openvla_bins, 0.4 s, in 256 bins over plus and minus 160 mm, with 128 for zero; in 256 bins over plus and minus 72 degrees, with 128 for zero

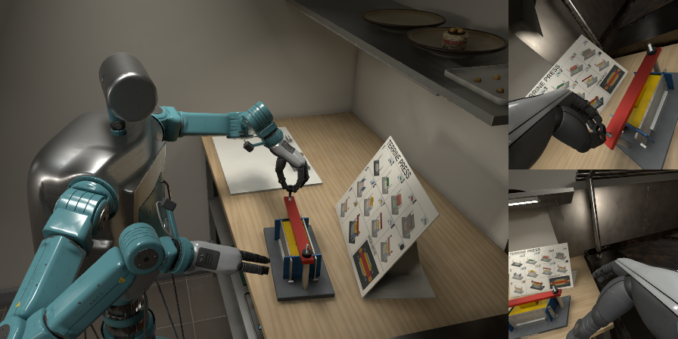R -35 178 945, 29 21 93, 93 18 -33, 96, tips 15 -12 123, 24 105 124, 6 106 125. L 106 47 1355, 0 87 49, -96 -14 25, 15, tips 15 -31 124, 24 -61 126, 7 -60 125. Base. Camera 893, 0 -87 -50

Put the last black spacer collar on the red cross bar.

128 128 128 128 128 128 255 128 128 128 128 128 128 128 128 128 128 133 131 128 128 127 0 128 128 128 128 128 128 128 128 128 128 128 128
